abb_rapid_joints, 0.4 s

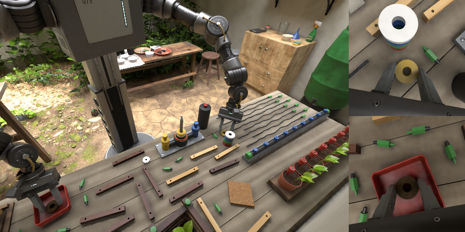R joints 64 71 -117 107 -19 -37 -57, 413 -497 23, 40 -12 -91, -28 -96 0, 41. L joints 75 23 -126 52 -24 25 -115, 648 243 16, 14 -40 -91, -94 -34 0, 40. Torso joints 866. Camera 864 -336 627, -53 52 -67, 70 71 0
T_ROB_R: MoveAbsJ [64.2,71.1,-117.3,106.6,-18.7,-36.9,-56.8], vmax, fine, tool0;
T_ROB_R: g_MoveTo 40.8;
T_ROB_L: MoveAbsJ [74.9,23.4,-126.0,51.8,-24.4,24.7,-115.0], vmax, fine, tool0;
T_ROB_L: g_MoveTo 40.2;
Set_torso [866.3];

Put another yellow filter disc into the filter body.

T_ROB_R: MoveAbsJ [64.4,71.3,-117.2,107.0,-19.1,-37.0,-56.7], vmax, fine, tool0;
T_ROB_R: g_MoveTo 53.0;
T_ROB_L: MoveAbsJ [75.2,23.6,-125.9,52.3,-24.5,24.5,-114.9], vmax, fine, tool0;
T_ROB_L: g_MoveTo 34.3;
